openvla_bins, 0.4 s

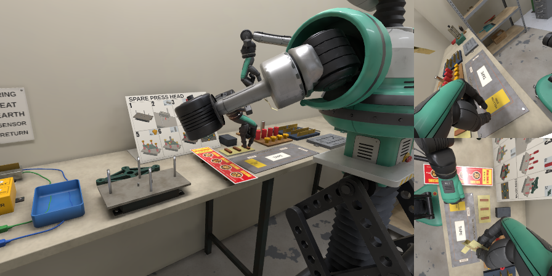R 234 -225 1072, 71 69 10, -68 65 33, 0, tips 15 40 123, 24 52 126, 5 52 125, -10 43 56, -22 42 51. L 165 26 995, 0 95 33, -83 18 -53, 0, tips 15 -36 125, 16 -58 125, 6 -44 74, -10 -40 66, -22 -39 59. Base. Camera 424, 3 -95 -31

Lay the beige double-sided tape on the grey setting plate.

150 141 110 125 224 158 0 128 128 128 128 128 128 128 128 128 128 128 128 128 128 128 128 128 128 128 128 128 0 128 128 128 128 128 128 128 128 128 128 128 128 128 128 128 128 128 128
